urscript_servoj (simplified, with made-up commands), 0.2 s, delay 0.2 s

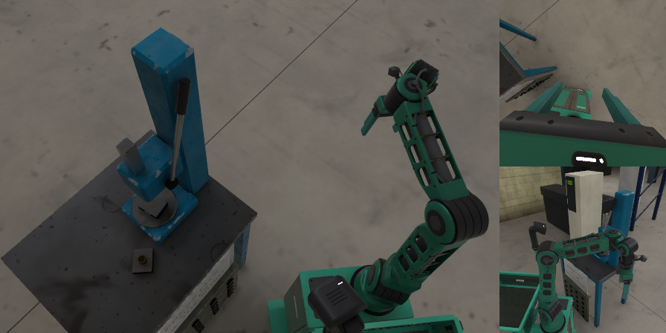R joints 24 1 34 85 55 90 -48, 701 -57 369, 5 3 -100, 6 -100 -2, 100. Camera 66 482 1382, 46 -8 -88, -10 -99 4
servoj([0.4203, 0.0250, 0.5978, 1.4798, 0.9630, 1.5707, -0.8448])
rq_move(56)

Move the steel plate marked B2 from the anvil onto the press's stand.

servoj([0.8735, 0.1314, 1.2942, 1.4476, 1.4801, 1.4478, -1.1562])
